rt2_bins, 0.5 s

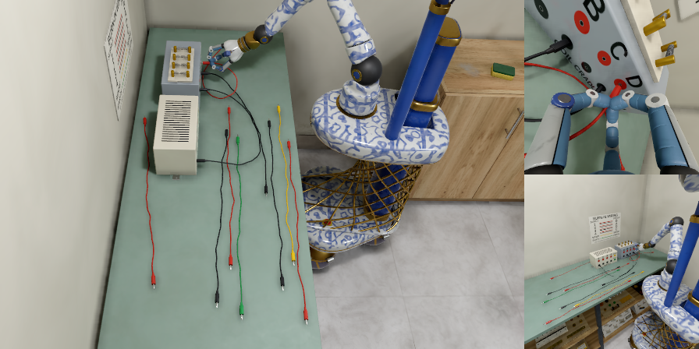R 647 -155 95, 82 7 -57, 35 -84 40, 1, tips 0 -10 133, 5 3 130, -8 6 134. Base. Camera 438 1528 1397, -2 -65 -76, -100 -6 7

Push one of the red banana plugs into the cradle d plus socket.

0 140 130 128 128 119 130 247 128 131 126 124 125 124 132 125 124 128 128 128
